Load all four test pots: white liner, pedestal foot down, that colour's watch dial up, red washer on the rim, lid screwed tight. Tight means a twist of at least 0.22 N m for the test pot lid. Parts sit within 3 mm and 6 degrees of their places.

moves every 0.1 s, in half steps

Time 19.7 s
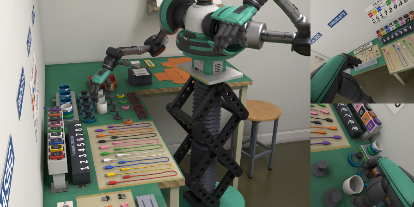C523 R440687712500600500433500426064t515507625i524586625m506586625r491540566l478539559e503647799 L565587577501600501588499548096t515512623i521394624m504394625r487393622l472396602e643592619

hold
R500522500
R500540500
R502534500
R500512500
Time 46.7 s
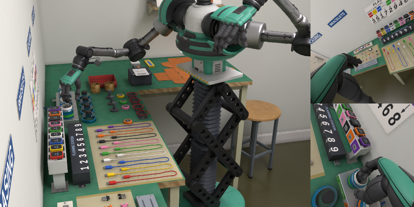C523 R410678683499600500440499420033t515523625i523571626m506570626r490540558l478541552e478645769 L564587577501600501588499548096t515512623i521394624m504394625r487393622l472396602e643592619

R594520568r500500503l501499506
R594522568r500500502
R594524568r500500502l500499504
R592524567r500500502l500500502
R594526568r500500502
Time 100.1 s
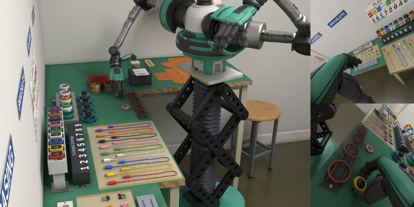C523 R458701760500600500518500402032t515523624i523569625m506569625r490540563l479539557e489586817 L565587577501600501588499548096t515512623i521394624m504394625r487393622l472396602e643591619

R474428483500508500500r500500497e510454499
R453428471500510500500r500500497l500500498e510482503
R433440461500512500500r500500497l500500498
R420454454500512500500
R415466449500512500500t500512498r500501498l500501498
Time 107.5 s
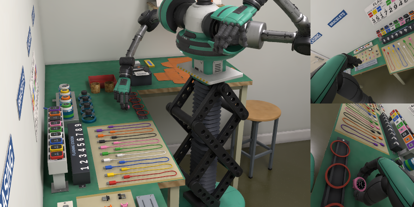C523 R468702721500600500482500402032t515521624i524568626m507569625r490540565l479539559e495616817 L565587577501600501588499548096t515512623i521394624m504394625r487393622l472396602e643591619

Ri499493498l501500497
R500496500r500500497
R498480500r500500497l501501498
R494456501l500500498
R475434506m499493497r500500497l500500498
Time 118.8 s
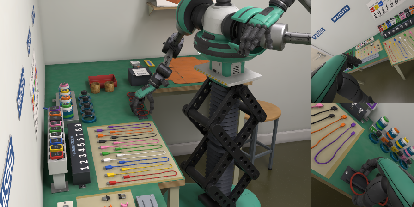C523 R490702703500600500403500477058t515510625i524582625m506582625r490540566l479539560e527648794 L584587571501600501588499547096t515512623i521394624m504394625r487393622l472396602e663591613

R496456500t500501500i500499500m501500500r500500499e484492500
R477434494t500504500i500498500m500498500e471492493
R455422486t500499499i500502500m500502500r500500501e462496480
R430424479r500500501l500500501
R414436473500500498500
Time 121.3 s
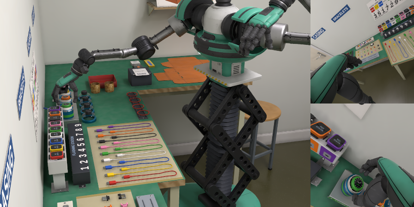C523 R404678679500600500403500477056t515511624i524582626m506582625r490540567l479539560e489635743 L584587571501600501588499547096t515512623i521394624m504394625r487393622l472396602e663591613

R516482504t500495500i500505500m500505500
R535464510t500492500i500509500m500509500
R566468521
R594488529
R608506531m500501500e537536578
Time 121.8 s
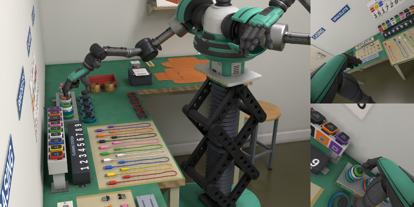C523 R419673683499600500403499477072t515503624i524591626m506591625r490540567l479539560e493640754 L584587571501600501588499547096t515512623i521394624m504394625r487393622l472396602e663591613

R609516531
R608524531
R608528531
R608532531
R608534531
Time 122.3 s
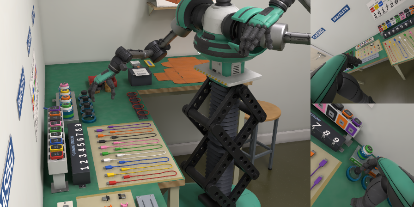C523 R447679691499600500403499477073t515503624i524591626m506591625r490540567l479539560e504647772 L584587571501600501588499547096t515512623i521394624m504394625r487393622l472396602e663591613

R606536531e544510559
R606538531e545504557
R606540531e547502553
R604540530e547500549
R602540530e548498545
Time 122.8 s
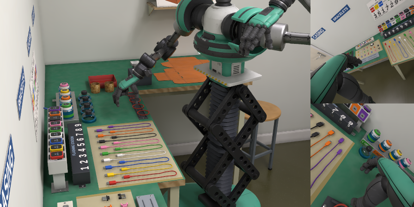C523 R473689698500600500403500477073t515503624i524591626m506591625r490540567l479539560e517649786 L584587571501600501588499547096t515512623i521394624m504394625r487393622l472396602e663591613

R600540528e546496541
R586534525e539494532
R566528519e530496523
R537516512e515496512
hold
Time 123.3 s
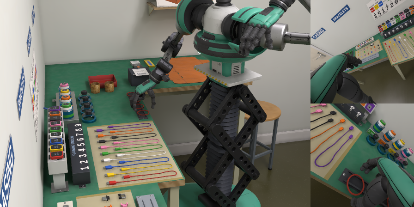C523 R490696703500600500403500477073t515503624i524591626m506591625r490540567l479539560e526647794 L584587571501600501588499547096t515512623i521394624m504394625r487393622l472396602e663591613

hold
hold
hold
R498522500
R498542500
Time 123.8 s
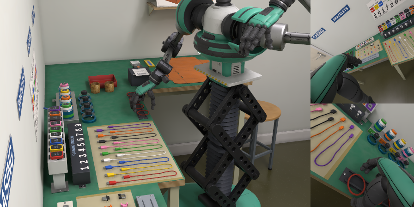C523 R490699703500600500403500477073t515503624i524591626m506591625r490540567l479539560e526647794 L584587571501600501588499547096t515512623i521394624m504394625r487393622l472396602e663591613

R498536500
hold
hold
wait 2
Rt500505500i500498500m500497500
Rt500507500i500496500m500495500
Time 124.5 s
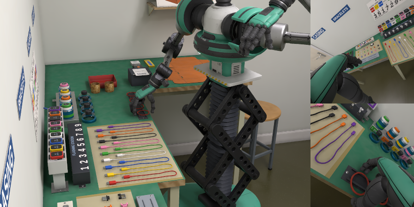C523 R490702703500600500403500477070t515505624i524590626m506589625r490540567l479539560e527648794 L584587571501600501588499547096t515512623i521394624m504394625r487393622l472396602e663591613

Ri500496500m500495500
Rt500505500i500495500m500495500
Ri500495500m500496500
Rt500501500i499500500m500499500
Rt500508500i500497500m500496500r500500498l500500499
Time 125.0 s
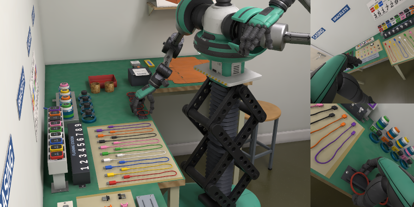C523 R490702703500600500403500477058t515511624i523585626m506583625r490540567l479539560e527648794 L584587571501600501588499547096t515512623i521394624m504394625r487393622l472396602e663591613

Rt500500501i500498500m500499500r500500499
Rt500501500i501500500
Rt500504500i500499500m500498500
Rt501509499i500498500m500496499r500500497l501500497
Rt500506500
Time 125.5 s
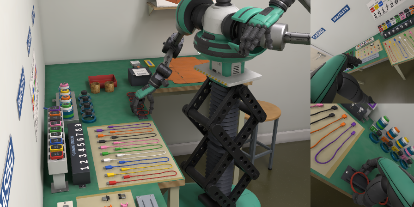C523 R490702703500600500403500477054t515514624i524583626m506583625r490540564l479539557e527648794 L584587571501600501588499547096t515512623i521394624m504394625r487393622l472396602e663591613

Rr500500497
Rt500503500m500497500r500500497l500501498
R500496500t500503500i500499500r500501498
R500478500t500502500m500498500r500501499
R496456500r500501501l500500501
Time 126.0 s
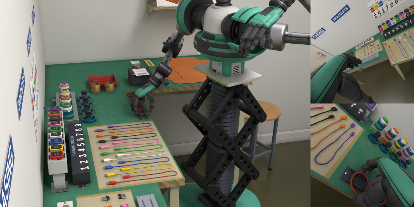C523 R490700703500600500403500477055t515513625i524583626m506583625r490541561l479540555e527648794 L584587571501600501588499547096t515512623i521394624m504394625r487393622l472396602e663591613

R478434494t500502500i499500500l500500502
R455422486502500500500r500500502
R430424477t500502500m500499500
R412436473r500499502l501500501e448502459
R400448472t500501500i501500500e444498454
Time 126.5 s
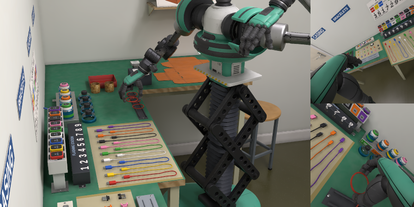C523 R474682698500600501403500477055t515513625i523583626m506583626r490540564l479540557e518648788 L584587571501600501588499547096t515512623i521394624m504394625r487393622l472396602e663591613

R396454472e447498451
R394460469l500500501e451496447
R392464469e451492445
R392470469
R392478469
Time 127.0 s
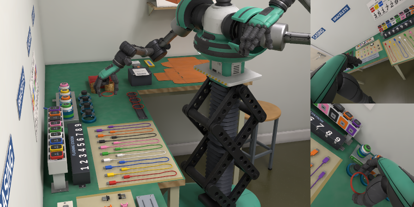C523 R447672691501600501403501477055t515513625i524583626m506583626r490540564l479540558e504646774 L584587571501600501588499547096t515512623i521394624m504394625r487393622l472396602e663591613

R391482469
R389484469
R389492469
R389500469
R391512469
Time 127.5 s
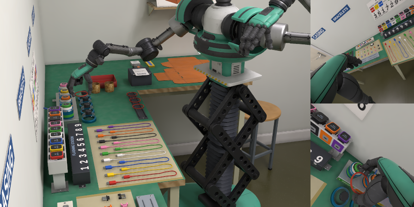C523 R418670683501600501403501477055t515513625i524583626m506583626r490540564l479540558e493640756 L584587571501600501588499547096t515512623i521394624m504394625r487393622l472396602e663591613

R398524470
R424540478
R451548487
R478536498
R494516501
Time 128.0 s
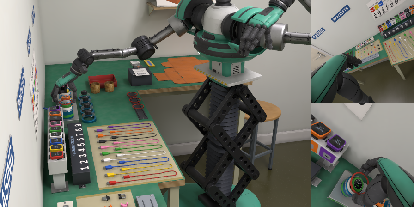C523 R403678678501600501403501477055t515513625i524583626m506583626r490540564l479540558e489634742 L584587571501600501588499547096t515512623i521394624m504394625r487393622l472396602e663591613

hold
R500502500
hold
hold
R502510500
R502516500
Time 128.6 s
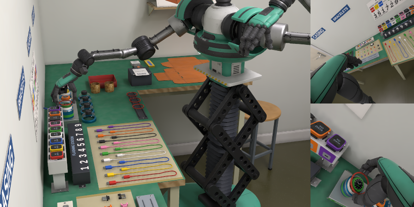C523 R403679678500600501403500477055t515513625i524583626m506583626r490540564l479540558e489635742 L584587571501600501588499547096t515512623i521394624m504394625r487393622l472396602e663591613

R502518500
R500516500
R500514502
R500510502
R500510500
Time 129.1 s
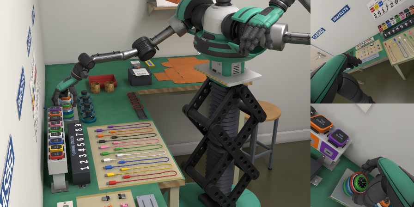C523 R403683679500600501403500477055t515513625i524583626m506583626r490540564l479540558e490636742 L584587571501600501588499547096t515512623i521394624m504394625r487393622l472396602e663591613

R500510500
R500506500
hold
hold
Rt500501500
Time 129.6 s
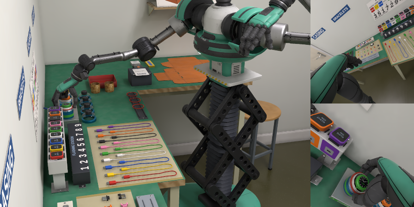C523 R403685678500600501403500477056t515512625i524583626m506583626r490540564l479540558e490636741 L584587571501600501588499547096t515512623i521394624m504394625r487393622l472396602e663591613

Rt500499500m500499500
Ri500501500m500501500
R500498500t500498500i500502500m500502500
R500480500t500498500i500503500m500503500
R504456502t500497500i500504500m500504500
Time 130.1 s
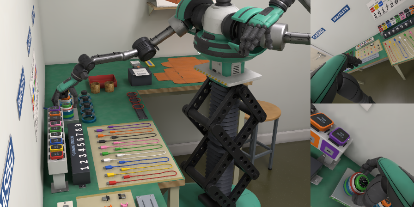C523 R403684678500600501403500477058t515511625i524584626m506584626r490540564l479540558e490636742 L584587571501600501588499547096t515512623i521394624m504394625r487393622l472396602e663591613

R517432510t500492500i500506500m500507500r500500501e493496533
R538424520t500493500m500505500l500500501e499504552
R567444537r500500501e513520572
R588472549l500499501e528532585
R599500554r500500501e539534592
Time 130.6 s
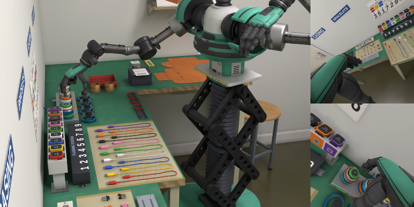C523 R416669685499600500403499477072t515503625i524591626m506590626r490540565l479539559e492639756 L584587571501600501588499547096t515512623i521394624m504394625r487393622l472396602e663591613

R601514554
R601524554
R599532554500502498500
R597536554
R597540554
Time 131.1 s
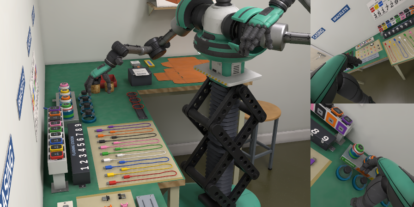C523 R441675699499600500403499478073t515503625i524591626m506590626r490540566l479539560e505645779 L584587571501600501588499547096t515512623i521394624m504394625r487393622l472396602e663591613

R597542554
R595544552
R595546552e553472578
R593548551
R593550551
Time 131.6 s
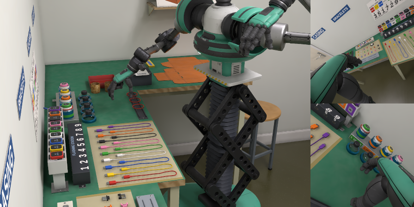C523 R466686712499600500403499478073t515503625i524591626m506590626r490540566l479539560e519640799 L584587571501600501588499547096t515512623i521394624m504394625r487393622l472396602e663591613

R590550549
R576542542
R559534532
R532518519
R511508507
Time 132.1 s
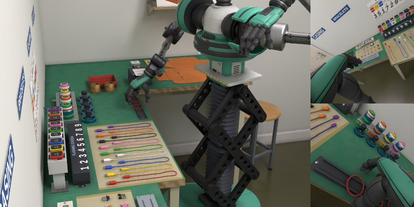C523 R483696722499600500403500478073t515503625i524591626m506590626r490540566l479539560e528632809 L584587571501600501588499547096t515512623i521394624m504394625r487393622l472396602e663591613

hold
hold
R500498500
hold
R500512500t500501500i499500500m500499500
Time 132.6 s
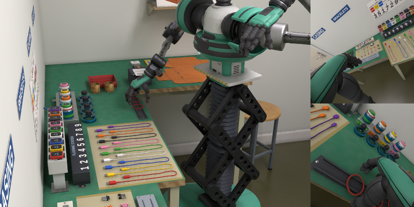C523 R483696722500600500403500478073t515503625i524591626m506590626r490540566l479539560e528632809 L584587571501600501588499547096t515512623i521394624m504394625r487393622l472396602e663591613

R500534500t500508500i499496500m500496499r500500499l500500499
R500538498t500502500i500499500m500499500r499500500l501500500
R500522498t500509500i500495500m500495500r500500498l500501499
Rt500496500i500501500m500502501r500500501l500500501
Rm500502500
